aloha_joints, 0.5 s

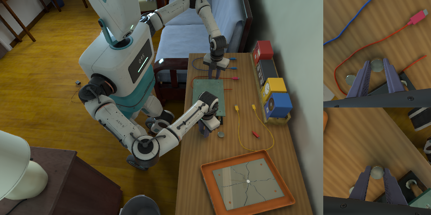R joints 85 27 -92 94 85 -86 16, 468 -96 32, 0 0 -100, -79 62 0, 31. L joints 109 53 -124 109 -85 69 130, 432 268 28, 0 0 -100, 98 -22 0, 31. Torso joints 294. Base. Camera 524 -527 861, -31 50 -81, 92 37 -12
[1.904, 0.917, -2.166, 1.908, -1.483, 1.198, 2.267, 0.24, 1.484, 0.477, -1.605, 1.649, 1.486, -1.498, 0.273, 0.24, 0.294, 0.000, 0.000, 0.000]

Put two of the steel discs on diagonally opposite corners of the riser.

[2.053, 0.935, -2.094, 1.917, -1.350, 1.361, 2.413, 0.01, 1.604, 0.465, -1.514, 1.656, 1.604, -1.641, -0.368, 0.16, 0.297, 0.000, 0.000, 0.000]
